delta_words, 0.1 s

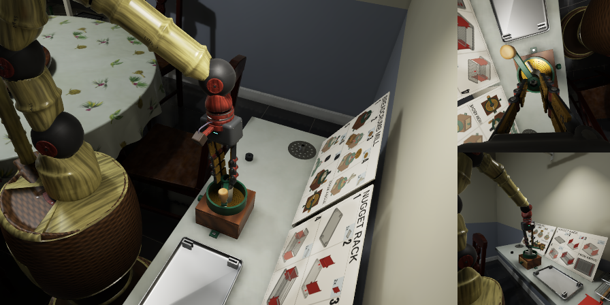R 24 659 659, 11 99 -8, -82 14 56, 28. Base. Camera 1682, 3 66 75, 100 -5 0

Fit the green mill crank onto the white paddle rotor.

R right 2 down 3 near 2 tipaway 0 close 10 B500500500
